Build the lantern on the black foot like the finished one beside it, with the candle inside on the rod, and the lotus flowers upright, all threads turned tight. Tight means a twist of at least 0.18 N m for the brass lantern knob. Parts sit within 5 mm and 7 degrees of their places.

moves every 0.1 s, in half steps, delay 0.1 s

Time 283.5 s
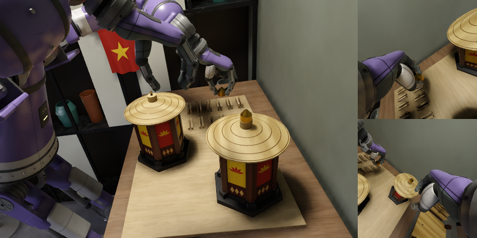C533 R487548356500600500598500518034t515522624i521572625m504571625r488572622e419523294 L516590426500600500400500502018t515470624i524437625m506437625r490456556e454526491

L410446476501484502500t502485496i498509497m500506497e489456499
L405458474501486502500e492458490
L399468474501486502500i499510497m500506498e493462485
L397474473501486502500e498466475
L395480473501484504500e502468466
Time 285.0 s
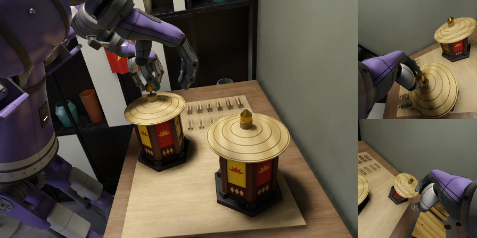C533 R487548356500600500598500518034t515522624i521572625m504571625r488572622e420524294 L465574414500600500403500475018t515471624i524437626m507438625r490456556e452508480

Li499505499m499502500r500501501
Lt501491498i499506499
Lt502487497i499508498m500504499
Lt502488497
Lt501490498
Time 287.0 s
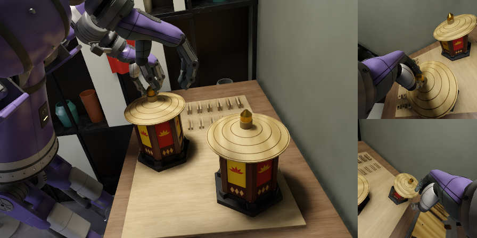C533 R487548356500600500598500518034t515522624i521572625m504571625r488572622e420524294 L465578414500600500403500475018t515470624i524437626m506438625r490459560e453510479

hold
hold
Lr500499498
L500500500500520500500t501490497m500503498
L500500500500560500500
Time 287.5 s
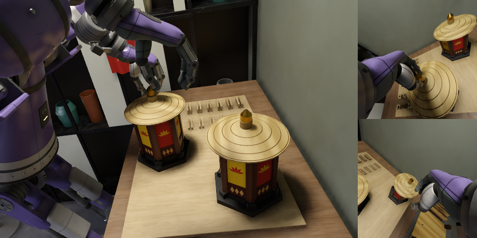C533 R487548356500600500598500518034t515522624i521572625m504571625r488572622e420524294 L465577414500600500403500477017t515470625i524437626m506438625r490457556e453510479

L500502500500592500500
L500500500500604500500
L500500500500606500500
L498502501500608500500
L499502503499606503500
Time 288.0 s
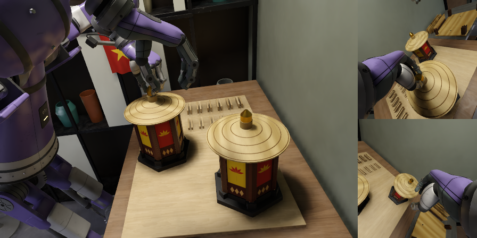C533 R487548356500600500598500518034t515522624i521572625m504571625r488572622e420524294 L465578414500600501423499564017t515470624i524437626m506438625r490457556e444520504

L499502503501608502500
L501502502500608500500
L500502500500606500500
L500502500501608502500
L498502501501610502500
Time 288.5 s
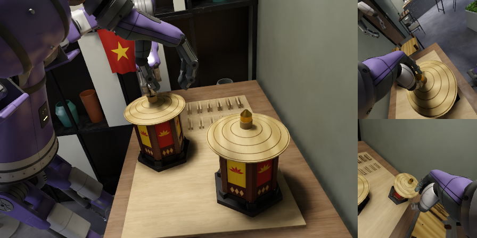C533 R486548356500600500598500518034t515522624i521572625m504571625r488572622e420524294 L466578414501600501508499600017t515470624i524436626m506438625r490457556e445530506

L498502501501610502500
L498502501501608502500
L498502501500606500500
L498502501500608500500
L498502501502608499500
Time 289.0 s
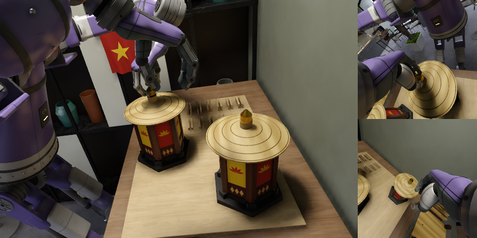C533 R487548356500600500598500518034t515522624i521572625m504571625r488572622e420524294 L466578414501600499582500558017t515470624i524437626m506438625r490457556e455537492

L498500501502608499500
L498500501502608499500
L500500500502584499500
L500500500502542499500m501502500
Lt502491498i499507498
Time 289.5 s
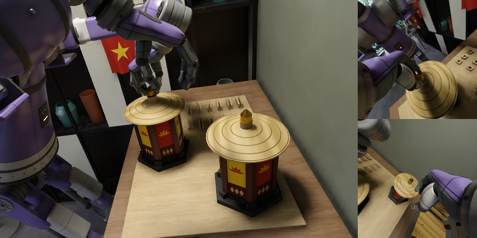C533 R487548356500600500598500518034t515522624i521572625m504571625r488572622e420524294 L465578413500600499597500476018t515470624i524437626m506438624r490457556e461539471

Lt501493498i499506498m500501500
Lt501492498r500500501
Lt501496499i499503499m500501500e499486503
L501500502500496500500t500499500i500500501m501500500r500500499
L501500502500474500500t500501500i500499500m500499500r500500499e496486520
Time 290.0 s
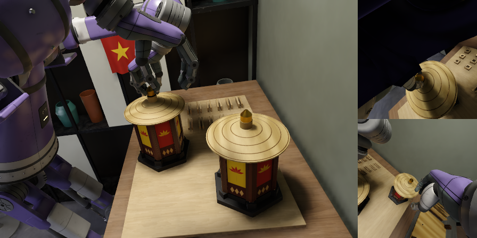C533 R487548356500600500598500518034t515522624i521572625m504571625r488572622e420524294 L465578413500600499597500475019t515471624i524437626m506438625r490457556e462538470

L501502502500436500500t500501500i500499500m500498500
L501502502499408498500t501502500i500498500m500497500e484498573
L501500502500396500500t501502500i500497500m500497500
L498498501498398501500t500504500i500494500m500495500r500501504
L500500500498396501500t500502500m500495500r500501505e462494590
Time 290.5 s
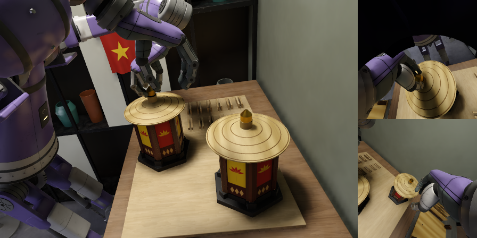C533 R487548357500600500598500518034t515522624i521572625m504571625r488572622e420524294 L466578414501600500591499541025t515474624i524434626m506434625r490457555e459537483

L500500500500396500500i499497500m500497500r500501506
L500498500500394500500r500501506
L499498498497396499500m500501500r500501505e453474570
L500500500497398499500r500501504
L500500500498400501500
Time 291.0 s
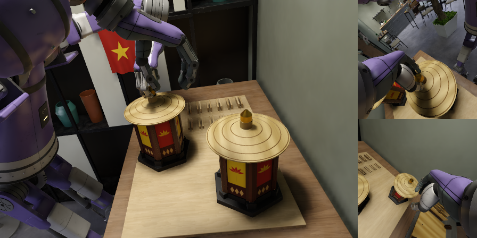C533 R487548357500600500598500518034t515522624i521572625m504571625r488572622e419524294 L466578414501600501521499598030t515476624i523430626m506430625r490459564e448533503

L497498499498404501500
L497498499497412499500e483454506
L499498498499410498500
L501498497500412500500e510458474
L502500499498408501500
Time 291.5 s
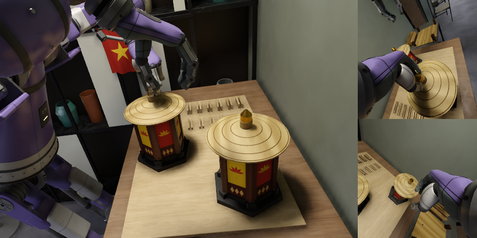C533 R486548357500600500598500518034t515522624i521572625m504571625r488572622e420524294 L465578414500600501441499581030t515476624i523430626m506431625r490460566e442522508

L502500499498402501500
L499500498500398500500e542462415
L499498498500396500500
L499498498502394499500
L500500500502396499500e533480395
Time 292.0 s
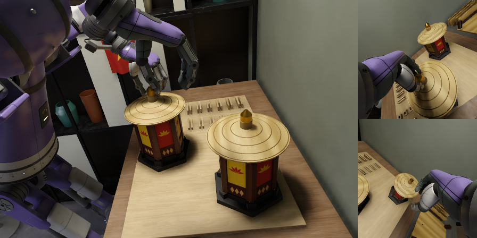C533 R487548356500600500598500518034t515522624i521572625m504571625r488572622e420524294 L465578414499600500400499496030t515476624i523430626m506431625r490460566e452512486

L500502500503396501500e518468393
L500500500501398502500e507468403
L499500498500428500500
L499500498502468499500
hold
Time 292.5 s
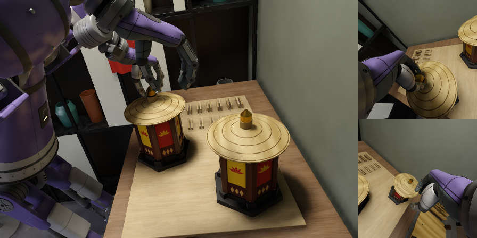C533 R487548356500600500598500518034t515522624i521572625m504571625r488572622e420524294 L466578413500600500426500433030t515476624i523430626m506431625r490460566e455507468

hold
Lt500498500i500504499m500502500
L498498501498496501500t500495500i500507500m500505500
L498498501497490499500t500495500m500505500
L500498500499496498500t500495500i500505500m500505500
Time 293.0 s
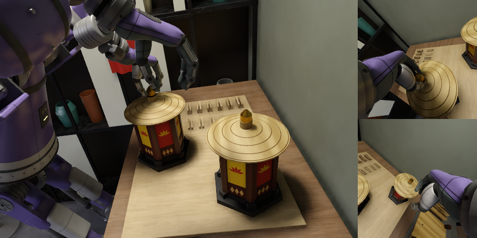C533 R487548356500600500598500518034t515522624i521572625m504571625r488572622e420524294 L465577414499600500427499431024t515473624i524435626m506434625r490460566e455508467

L500500500500508500500t500500499i500507500m500505500
L500500500500542500500t500501500i500502500m500506500
L500500500498578501500t500495499i500503499m500502499
L498500501498598501500t501490498i499504498m500502498r500500498
L497500499500604500500t501488497i499507497m500503497r500500497
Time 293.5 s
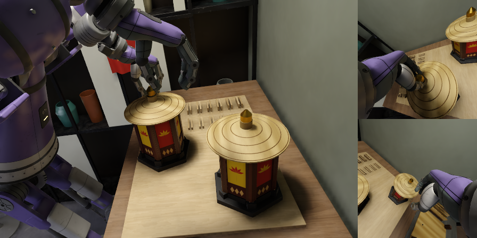C533 R487548356500600500598500518034t515522624i521572625m504571625r488572622e420524294 L465577414499600500407499462019t515472624i524437626m506438626r490460566e454508473

L499500498500602500500m500504498
L500500500500604500500i499509498m500505498r500500497
L500498500500606500500t501492498i499508498r500500497
L498500501500604500500t501491498
L498500501500604500500r500500497
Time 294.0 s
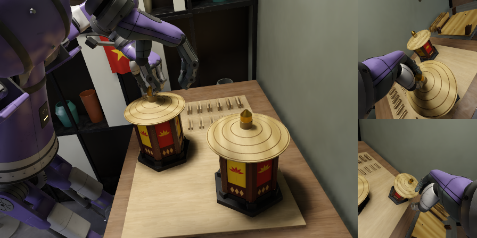C533 R487548357500600500598500518034t515522624i521572625m504571625r488572622e420524294 L465578414499600501415499553018t515470624i524437626m506438625r490459561e447516499

L498500501500602500500
L500500500501602502500r500499497
L500500500501604502500
L498500501501606502500
L498500501500606500500r500499499
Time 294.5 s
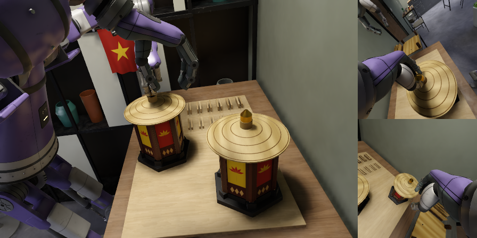C533 R487548356500600500598500518034t515522624i521572625m504571625r488572622e420524294 L466578414501600502500498600018t515470624i525437626m506438625r490458557e445528507

L498500501499606503500
L498500501501604502500
L498500501500604500500r500499499
L498500501500606500500
L498500501500606500500
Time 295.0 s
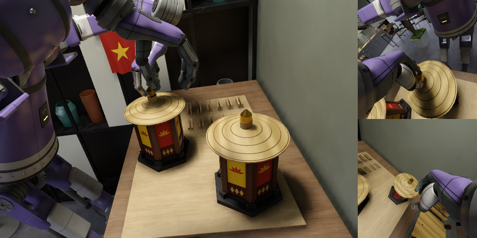C533 R487548356500600500598500518034t515522624i521572625m504571625r488572622e420524294 L466578414501600500575499566018t514470624i524437626m506438625r490457556e454536495

L500500500500604500500t502490498
L500500500500602500500t502493498i499506498m500503499
L500500500500600500500r500500501
L500500500500570500500
L500500500500532500500
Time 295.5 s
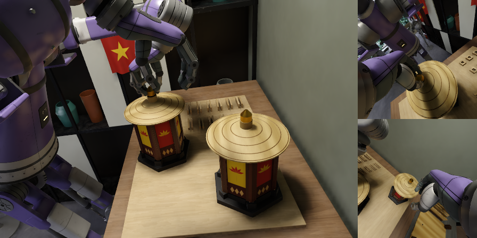C533 R487548356500600500598500518034t515522624i521572625m504571625r488572622e420524294 L465578413500600498597500477018t516471624i525437626m506438625r490457556e462539470

L501500502
hold
Lt500494499m500502500e499488503
L500500500502498499500t500497500i499502500m500501500
L501500502500492500500t500501500i500499500m500499500e499484509
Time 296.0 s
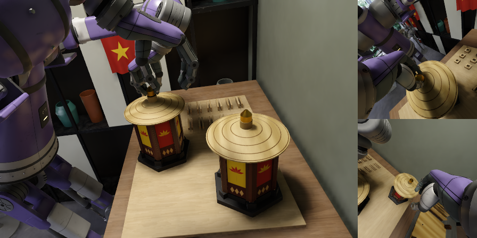C533 R487548356500600500598500518034t515522624i521572625m504571625r488572622e420524294 L465578413500600498597500475018t516471624i525437626m506438625r490457557e462539470

L501500502500462500500i500499500e495490529
L501500502499424498500t500502500i500498500m500498500
L500500500499404498500t501502500i500497500m500498500e481502578
L500502500500396500500t501504500i500495500m500495500
L500498500498396501500t500503500i500495500m500494500r500502504e468498588
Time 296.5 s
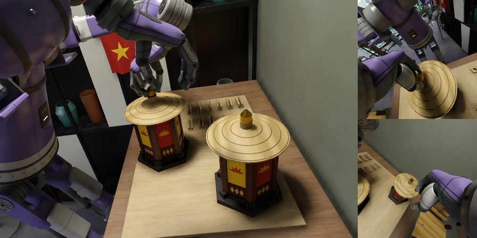C533 R487548357500600500598500518034t515522624i521572625m504571625r488572622e420524294 L466578413502600499596499529024t516474624i524434626m507435625r490457557e459537480

L500498500498396501500t499501500m500496500r500501505
L498500501498398501500r500501505e457486581
L500500500498396501500i499500500r500501505
L500498500498396501500i499501499r500501504
L500500500498398501500r500501503e457460550
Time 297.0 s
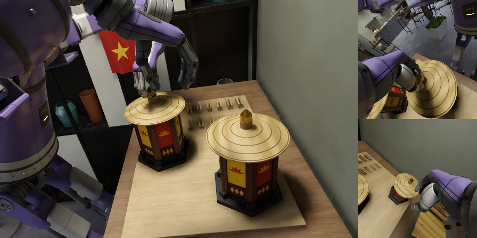C533 R487548357500600500598500518034t515522624i521572625m504571625r488572622e420524294 L466578413502600501534499594030t515476624i524430626m507430625r490459563e450534501

L500500500500400500500
L497498499499404498500
L497498499497408499500r500500501
L499498498498410501500e501460485
L502500499498412501500
